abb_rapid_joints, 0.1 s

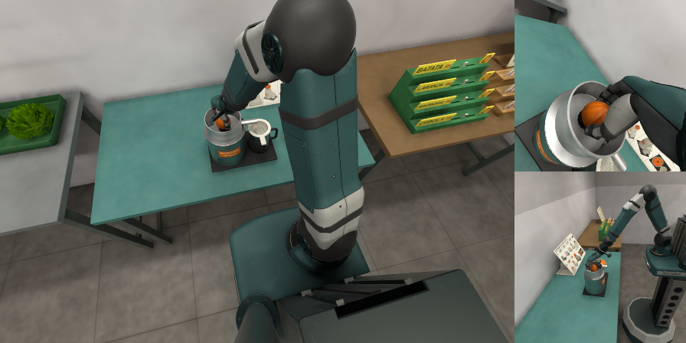R joints -15 23 123 -4 0, 549 149 215, 1 0 -100, 96 27 1, 47, tips 14 15 124, 21 77 125, 4 76 125. Torso joints 676. Base. Head -14 63. Camera 2 157 848, 44 -11 -89, -25 -97 0
MoveAbsJ [-15.3,23.1,123.3,-3.9,-0.4], vmax, fine, tool0;
g_MoveTo 47.0;
Set_thumb [13.9,14.6,124.4];
Set_index [21.2,76.8,125.2];
Set_middle [3.9,76.4,124.6];
Set_torso [676.4];
Set_base [0.0,0.0,0.0];
Set_head [-14.2,62.9];

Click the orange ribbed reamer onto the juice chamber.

MoveAbsJ [-15.3,22.3,122.8,-2.2,-0.4], vmax, fine, tool0;
g_MoveTo 52.0;
Set_thumb [13.9,11.6,124.3];
Set_index [21.2,80.8,125.2];
Set_middle [3.9,80.4,124.7];
